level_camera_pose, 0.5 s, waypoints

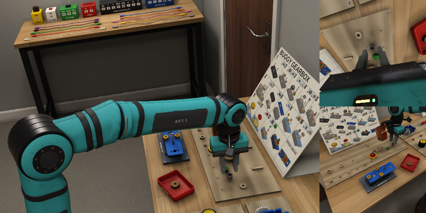R 136 871 994, 0 100 1, -99 0 -11, 30. Camera 928, -5 53 85, 99 10 0
R534718498500600501401500489030

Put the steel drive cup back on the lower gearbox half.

R534724498500600501401500487030
